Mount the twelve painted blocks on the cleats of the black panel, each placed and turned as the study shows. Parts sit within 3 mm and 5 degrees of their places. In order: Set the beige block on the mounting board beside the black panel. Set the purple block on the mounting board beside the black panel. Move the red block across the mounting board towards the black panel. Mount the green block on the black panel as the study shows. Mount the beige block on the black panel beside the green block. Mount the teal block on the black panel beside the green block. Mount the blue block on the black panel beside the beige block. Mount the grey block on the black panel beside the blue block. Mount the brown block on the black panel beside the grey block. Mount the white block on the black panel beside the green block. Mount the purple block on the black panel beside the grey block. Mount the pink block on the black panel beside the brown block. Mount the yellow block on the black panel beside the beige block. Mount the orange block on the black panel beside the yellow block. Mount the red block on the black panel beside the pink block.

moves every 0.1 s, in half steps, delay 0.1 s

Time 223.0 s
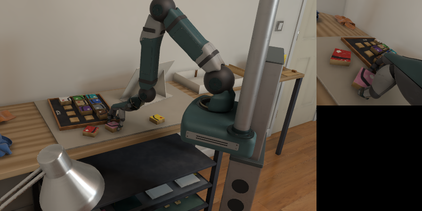C525 R460670565470594485432490572033t514513624i516578626m507544566e505536551

R510508501470542553500
R507508501478530547500m500501499
R507504501486518533500
R501488502494508517500
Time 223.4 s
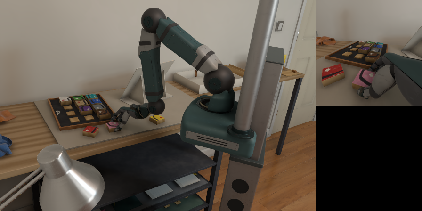C525 R461670565435573480460490591033t515513624i516578626m507544564e497550557

R492472507
R471454518503498496500
R448448531505496493500
R423462543506494490500
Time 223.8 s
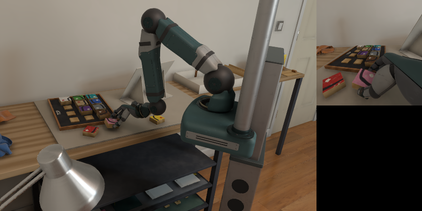C525 R459666566429568480465490593033t515513624i516578626m507545563e499546556

R405482552506494485500
R403492556506494485500
R413494553507494487500
R435496540506494490500
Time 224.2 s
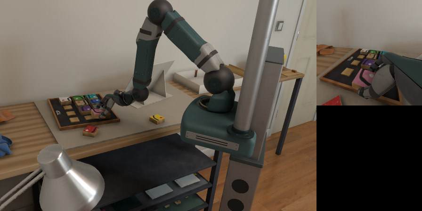C525 R439660577437575480459490591033t515513624i516578626m507545563e503539554

R459498525503496494500
R482500512
hold
R501500502500500500500
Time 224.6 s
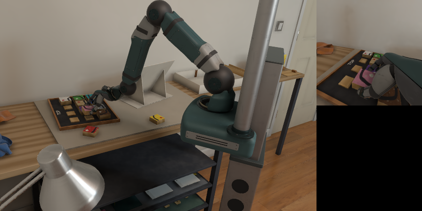C525 R429660583442579480456490589033t515513624i516578626m507545563e502540554

hold
hold
R502518504498502501500
R505534504496504502500
R502532504
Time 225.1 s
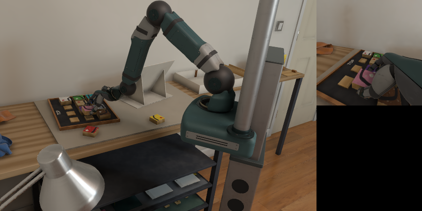C525 R430661583442579480456490589033t515513624i516578626m507545563e502542555

R501520502
R501514502
R500512500
R500510500
